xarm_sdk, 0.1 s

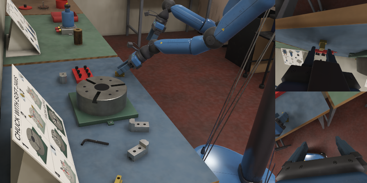R 570 -232 132, 37 10 -92, 21 -98 -2, 94. L 700 0 37, 76 8 -64, -10 99 0, 40. Base. Camera 458 1369 685, 9 -87 -49, -99 -14 6
right.set_servo_cartesian([570.3, -232.2, 132.3, -178.9, -22.5, 11.5])
right.set_gripper_position(850)
left.set_servo_cartesian([699.6, -0.1, 36.5, 179.9, 50.1, -174.2])
left.set_gripper_position(359)
base.move(0.0, 0.0, 0.0)

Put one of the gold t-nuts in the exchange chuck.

right.set_servo_cartesian([570.3, -232.2, 132.4, -178.9, -22.5, 11.5])
left.set_servo_cartesian([699.6, -0.3, 36.8, 179.9, 50.1, -174.2])
left.set_gripper_position(0)
